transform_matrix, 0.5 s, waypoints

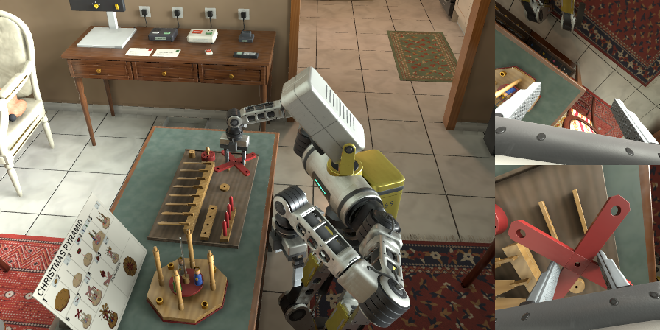R 205 -583 884, 0 -1 -100, -86 51 -1, 58. L 311 230 1150, 0 0 -100, 0 100 0, 110. Base. Camera 657 1003 2097, -24 -76 -60, -95 32 -2
right matrix: -0.508 -0.862 0.002 0.205 -0.862 0.507 -0.008 -0.583 0.006 -0.006 -1.000 0.884; gripper: 0.058
left matrix: -1.000 -0.001 -0.001 0.311 -0.001 1.000 0.000 0.230 0.001 0.000 -1.000 1.150; gripper: 0.110
base: 0.000 0.000 0.000

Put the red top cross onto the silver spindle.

right matrix: -0.667 -0.745 0.003 0.273 -0.745 0.667 -0.006 -0.410 0.002 -0.006 -1.000 0.948; gripper: 0.048
left matrix: -1.000 0.000 0.000 0.311 0.000 1.000 0.000 0.230 0.000 0.000 -1.000 1.150
